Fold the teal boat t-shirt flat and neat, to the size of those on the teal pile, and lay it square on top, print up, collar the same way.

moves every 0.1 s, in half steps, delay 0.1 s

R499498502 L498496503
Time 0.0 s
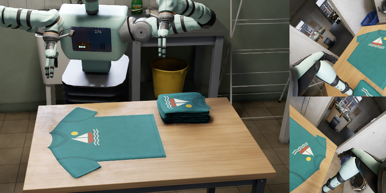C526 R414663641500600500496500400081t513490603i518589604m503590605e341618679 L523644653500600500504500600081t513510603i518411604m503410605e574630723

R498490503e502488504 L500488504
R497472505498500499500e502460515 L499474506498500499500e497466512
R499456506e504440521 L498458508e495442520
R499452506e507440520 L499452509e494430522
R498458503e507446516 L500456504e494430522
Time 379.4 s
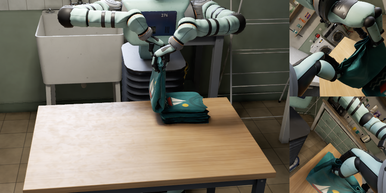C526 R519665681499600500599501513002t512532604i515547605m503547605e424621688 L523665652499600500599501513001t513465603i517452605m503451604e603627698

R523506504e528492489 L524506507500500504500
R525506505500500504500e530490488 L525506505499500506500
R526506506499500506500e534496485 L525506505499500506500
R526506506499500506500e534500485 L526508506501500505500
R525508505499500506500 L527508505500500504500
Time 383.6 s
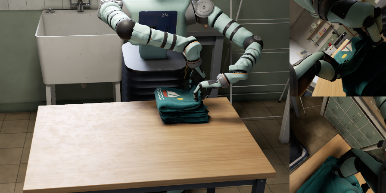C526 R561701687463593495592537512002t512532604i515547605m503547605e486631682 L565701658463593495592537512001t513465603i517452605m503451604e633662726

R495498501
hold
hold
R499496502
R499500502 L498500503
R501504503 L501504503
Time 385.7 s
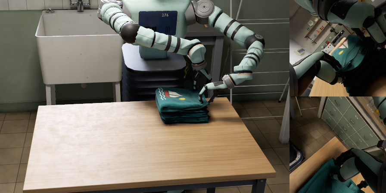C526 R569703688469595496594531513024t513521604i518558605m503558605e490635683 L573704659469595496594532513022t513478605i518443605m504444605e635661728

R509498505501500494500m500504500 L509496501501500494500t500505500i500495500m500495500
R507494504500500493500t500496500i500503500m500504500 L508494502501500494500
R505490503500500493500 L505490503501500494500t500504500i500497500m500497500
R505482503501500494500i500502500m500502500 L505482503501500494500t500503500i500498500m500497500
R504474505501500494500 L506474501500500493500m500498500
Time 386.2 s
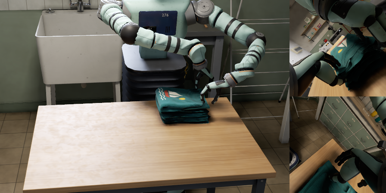C526 R572702688475597496596526513034t512516604i518562605m503563605e490636683 L576703659474597497596526513033t513484604i518438605m504438605e636659728

R502468504500500493500t500498500i500502500m500501500 L504466500500500493500t500502500i500498500m500498500
R502462504500500493500 L502462501501500494500
R501458505501500494500i500502500m500502500 L502458501501500494500t500502500i500498500m500498500
R501456505502500492500 L503456499502500492500
R502464504 L500464500501500494500
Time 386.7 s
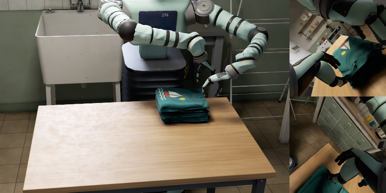C526 R573693689481598497597519513038t512514604i518565605m503565605e488633682 L578693658481598497597519513038t512486604i518435605m503435605e637652727

L499480502
hold
hold
R496496502
hold
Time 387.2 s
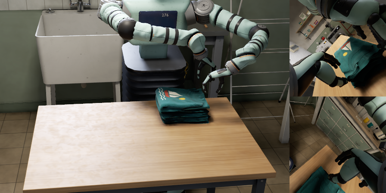C526 R574690689482598498598518513039t512514604i518565605m503566605e487631682 L578690658483598498598517513040t512487604i518435605m503434605e638649726

hold
R481482500500502496500t500496500i500503500m500502500e476486493 L506486506499498497500t500503500i500497500m500498500e503486502
R463466499501504491500 L515476506500496496500e509476505
R454462498501504491500t500494500i500505500m500505500 L516472507501494494500t500505500i500495500m500495500
R451466496501504491500t500498500i499502500m500502500 L515474509501494494500t500502500i500498500m500498500
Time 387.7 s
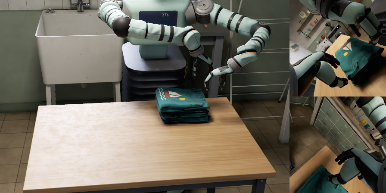C526 R569686689487599498598513511044t512511604i518568605m503567605e481628680 L581687659485599498598515516044t512489605i518432605m503433605e639646727

R450468498502504492500t500495500i499505500m500506500 L516476507500494496500t500506500i500495500m500494500
R448474497501504494500t500498500i500502500m500502500 L516478507500492496500t500502500i500498500m500498500
R446480496501504494500t500493500i500506500m500506500 L516480507500492496500t501507500i500493500m500493500
R444486497501506494500t501498500i500501500m500501500 L516484507502494497500t501502500i500498500m500498500
R440492495500506496500t501494500i500506500m500506500 L515488509501494498500t500506500i500494500m500494500
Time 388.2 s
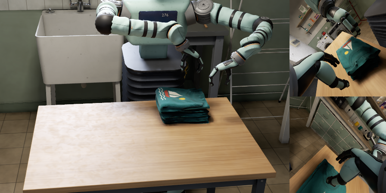C526 R555679687495600499600505507056t512505604i518574605m503573605e464624678 L586682661490599497597511522056t512495605i518426605m503426606e642641731

R439496494500504496500t500499500i500501500m500501500 L515490509501492498500t500503500i500498500m500498500
R436498494500504496500t500495500i500505500m500505500 L517490510501492498500t500505500i500495500m500495500
R434498493500506496500t500499500i500501500m500501500 L517490510499494497500t500503500i500498500m500498500
R431498491502506497500t500495500i500505500m500505500 L515490509499494497500t500504500i500496500m500496500
R428498492502506497500t500498500i500501500m500501500 L515490509501492498500
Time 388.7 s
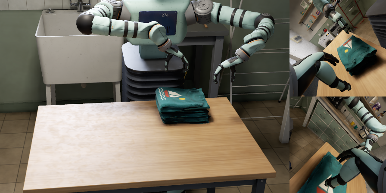C526 R538679685500600499600500501064t513501604i518578605m503578605e444625680 L591680663492600497595509529067t513500605i518421605m503421606e645638735

R426500491499506497500t500495500i500505500m500505500 L517492510501492498500t500504500i500496500m500496500
R423500492499506497500t500499500i500501500m500502500 L517492510501492498500
R422500491499506497500t500496500i500505500m500505500 L517492510501492498500t500503500i500497500m500496500
R420500490501506498500t500498500i500501500m500502500 L515492509500492500500t500503500i500497500
R416500489502506497500t500496500i500504500m500504500 L515492509500492500500m500497500
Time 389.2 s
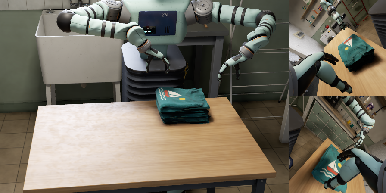C526 R517679682504600499600496495074t513496604i518583605m503583605e422626688 L596678665493600497593508536077t512505605i518416605m503416606e647636740

R414502488499506497500t500498500i500501500m501502500 L517494510501492498500t500502500i499498500m500497500
R412504487499506497500t500496500i500504500m501504500 L516496512501492498500t500502499i499498499
R410504486501506498500t500498500i500501500m500502500 L516496512500492500500t500502499m500497499
R406504486501506498500t500497499i500504499m500504500 L517496510500492500500t500502499i500498499m500497499
R410504486500506500500 L517496510500492500500m500498500
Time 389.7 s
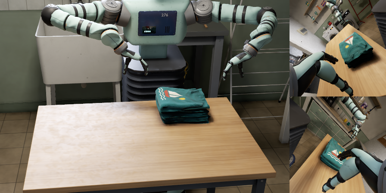C526 R493680678507600499599493489081t512491604i518587605m504587605e402625705 L601678667493600497590507544081t512509603i517415606m503412605e649633745

R445502491
hold
R500498500
hold
hold
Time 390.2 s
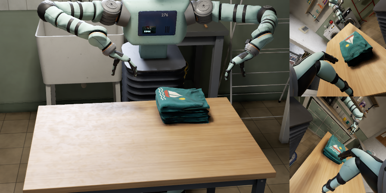C526 R483681676507600499599493487081t512490603i518589604m504589605e396624715 L603678668493600497588507546081t512510603i517415605m503411605e649633747

L500496504
hold
hold
hold
hold
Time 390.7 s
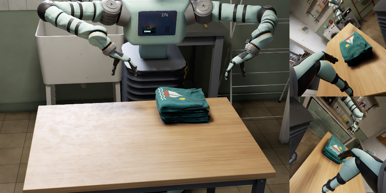C526 R483681677507600499599493487081t512490603i518589604m504589605e396624715 L603677668494600497588507546081t512510603i517415605m503411605e650632748

hold
hold
hold
hold
hold
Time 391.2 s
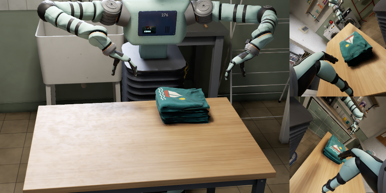C526 R483681676507600499599493487081t512490603i518589604m504589605e396624715 L603677668494600497588507546081t512510603i517414605m503411605e650632748

done
